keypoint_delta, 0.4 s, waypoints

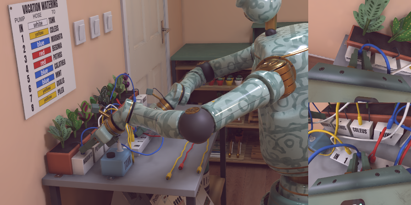R -94 582 1551, -77 59 -24, -30 -1 96, 12. L -260 553 1351, -78 60 17, 21 -1 98, 12. Base. Camera 632, -2 29 96, 100 6 0

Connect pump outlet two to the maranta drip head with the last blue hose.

R497502500497501511504501488 L497502500500503487505503511 B500500500
